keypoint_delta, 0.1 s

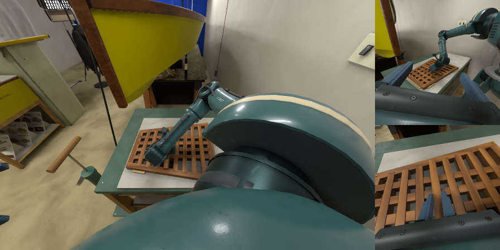R -99 522 405, 6 65 75, 99 -10 0, 19. L -391 277 91, 78 7 62, 60 21 -77, 110. Base. Head -53 43. Camera 572, 0 69 73, 100 0 0

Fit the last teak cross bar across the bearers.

R500501500517499500479503500
